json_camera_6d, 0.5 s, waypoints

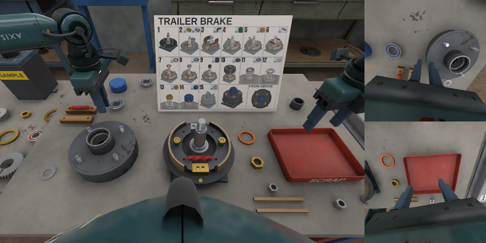R 342 4 430, 1 67 74, 98 -15 12, 65. L -228 -46 512, 1 73 68, 0 68 -73, 18. Base. Camera 452, 0 -66 -75
{"right": {"position": [0.342, 0.004, 0.430], "rotation": [-0.191, -0.728, 0.658, 0.982, -0.146, 0.124], "gripper": 0.065}, "left": {"position": [-0.228, -0.046, 0.512], "rotation": [1.000, -0.004, -0.005, -0.001, 0.684, -0.730], "gripper": 0.018}, "base": [0.000, 0.000, 0.000]}

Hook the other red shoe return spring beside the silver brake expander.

{"right": {"position": [0.342, 0.004, 0.430], "rotation": [-0.191, -0.728, 0.659, 0.981, -0.146, 0.124], "gripper": 0.065}, "left": {"position": [-0.356, -0.082, 0.594], "rotation": [1.000, -0.006, -0.007, -0.002, 0.610, -0.793], "gripper": 0.018}, "base": [0.000, 0.000, 0.000]}
